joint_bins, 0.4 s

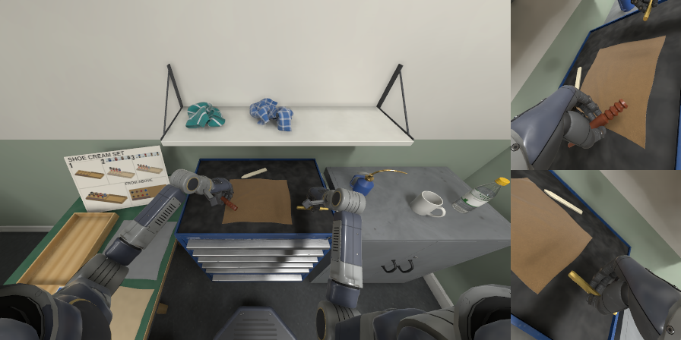R joints -9 12 22 101 8 -77 -19, 499 -233 1023, 0 0 -100, 99 11 0, 9, tips 16 33 124, 21 58 125, 4 56 126, -13 53 122, -28 54 109. L joints 47 43 -73 87 51 -63 -16, 530 129 1029, 0 0 -100, -73 69 0, 17, tips 15 -29 124, 20 -61 126, 4 -60 125, -13 -57 122, -28 -57 109. Torso joints 777. Base. Head 0 46. Camera 115 0 1640, 70 0 -72, 0 -100 0

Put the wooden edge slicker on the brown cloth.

128 128 128 128 128 128 128 0 128 128 128 128 128 128 128 128 128 128 128 128 128 128 128 87 118 129 136 55 124 231 6 128 128 128 128 128 128 128 128 128 128 128 128 128 128 128 128 128 128 128 128 128
